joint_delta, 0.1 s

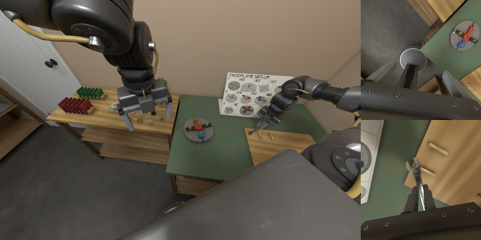R joints 84 89 -102 91 -70 -1 -6, 338 -658 97, 4 0 -100, -99 -14 -4, 13. L joints 138 -5 -106 106 -55 40 -153, 384 -45 389, 0 0 -100, 0 -100 0, 110. Torso joints 781. Base. Camera 121 -32 674, 60 -26 -76, -40 -92 0

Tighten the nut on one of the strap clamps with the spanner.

R498487507517495496426487 L500500500501500500500500 B500500500
